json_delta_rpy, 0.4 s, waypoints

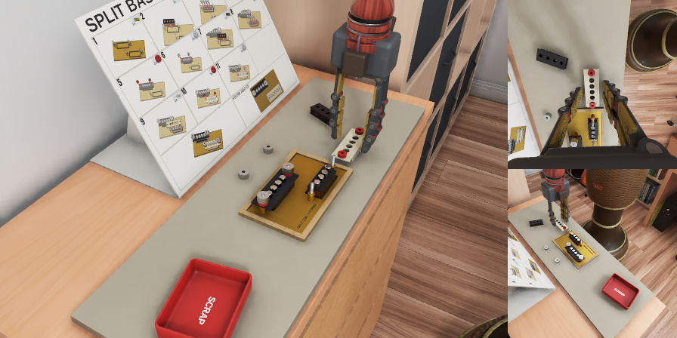R 568 56 832, 0 0 -100, -98 17 0, 44. Camera 481 785 1335, 26 -73 -63, -94 -34 0

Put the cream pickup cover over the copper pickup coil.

{"arm": {"position": {"x": 0.7, "y": -0.1, "z": -13.1}, "rotation": {"roll": 0.0, "pitch": -0.1, "yaw": 0.0}, "grip": 0.20}}
